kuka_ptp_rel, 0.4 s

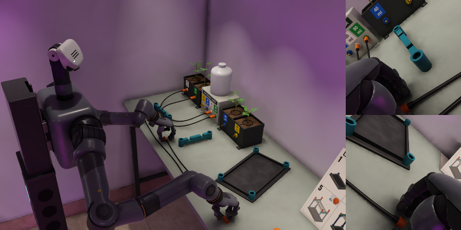R joints -26 64 16 115 56 -55 16, 455 -517 23, -1 -1 -100, 100 -9 -1, 27, tips 17 25 123, 25 68 124, 6 68 124, -13 40 67. L joints 24 30 -47 119 9 -87 55, 518 52 21, 0 1 -100, -99 10 0, 27, tips 17 -25 124, 25 -68 124, 6 -69 124, -13 -40 67. Torso joints 590. Base. Camera -203 -1291 1060, 42 75 -51, 87 -50 -1

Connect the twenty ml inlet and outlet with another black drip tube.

R: PTP_REL {A1 0.45, A2 -0.30, A3 -1.12, A4 -0.75, A5 -0.56, A6 0.72, A7 -0.14}
R: GRIP(24.7)
R: SET_thumb({thumb_x 0.6, thumb_y 3.0, thumb_z -1.0})
R: SET_index({index_x 0.1, index_y -1.4, index_z -0.1})
R: SET_middle({middle_x 0.0, middle_y -1.6, middle_z -0.5})
L: PTP_REL {A1 -0.36, A2 0.03, A3 -0.29, A4 -0.57, A5 -0.36, A6 0.82, A7 0.08}
